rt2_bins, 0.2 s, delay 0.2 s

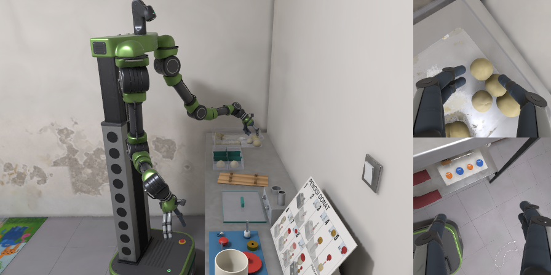R 321 -438 803, 32 -28 -91, -16 -96 24, 126, tips 0 -75 146, 12 74 147, -12 74 147. L 552 687 863, 33 31 -89, 84 -52 13, 57, tips 0 38 146, 12 -37 147, -12 -37 147. Base. Camera 717 -1535 1672, -21 91 -36, 98 22 -1

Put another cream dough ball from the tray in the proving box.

0 128 128 128 128 128 128 0 128 128 128 128 128 128 128 128 128 130 132 118 128 128 128 138 128 128 128 128 128 128 128 128 128 128 128 128
